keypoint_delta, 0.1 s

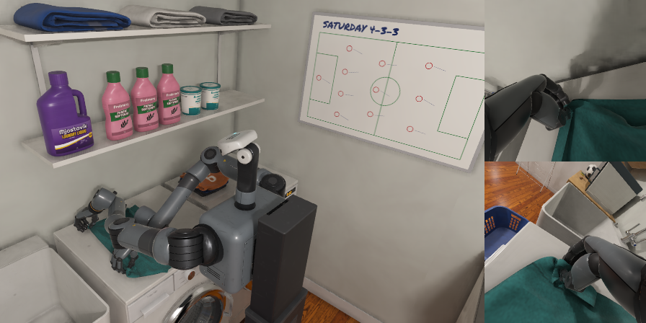R -398 998 997, 1 100 1, -74 1 -68, 1, tips 18 43 118, 25 59 122, 6 63 122, -14 66 121. L -646 996 1246, -1 100 6, 99 2 -16, 1, tips 18 -44 118, 25 -60 122, 6 -63 122, -14 -64 121. Base. Camera 1013, 3 45 89, 100 -6 0

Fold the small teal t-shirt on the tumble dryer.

R500500500496501497503500503t501508498i499493499m500495499r500495500 L500500500504500499495499501t499505503i500501501m500500501r500503500 B500500500
